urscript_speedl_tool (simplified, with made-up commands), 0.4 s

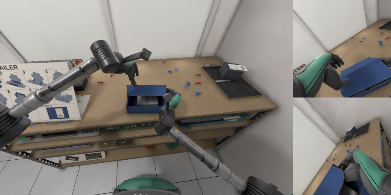R 101 382 404, -31 22 92, 95 3 31, 1, tips 15 37 124, 21 53 125, 5 52 126, -12 52 122, -28 49 109. L -52 299 395, 21 97 15, 1 15 -99, 50, tips 15 -14 124, 21 -79 125, 4 -79 125, -12 -80 121, -27 -82 110. Base. Head 0 42. Camera 1334, 0 73 68, 100 0 0

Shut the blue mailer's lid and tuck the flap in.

right: speedl(in_tool([0.000, 0.000, 0.000, 0.00, 0.00, 0.00]), a=5)
right: rq_move(255)
right: set_thumb([0.000, 0.000, 0.000])
right: set_index([0.000, 0.000, 0.000])
right: set_middle([0.000, 0.000, 0.000])
right: set_ring([0.000, 0.000, 0.000])
right: set_little([0.000, 0.000, 0.000])
left: speedl(in_tool([0.200, 0.009, 0.055, -0.03, -0.41, 0.20]), a=5)
left: rq_move(121)
left: set_thumb([0.000, 0.000, 0.000])
left: set_index([0.000, 0.000, 0.000])
left: set_middle([0.000, 0.000, 0.000])
left: set_ring([0.000, 0.000, 0.000])
left: set_little([0.000, 0.000, 0.000])
set_base([0.000, 0.000, 0.000])
set_head([0.00, 0.00])
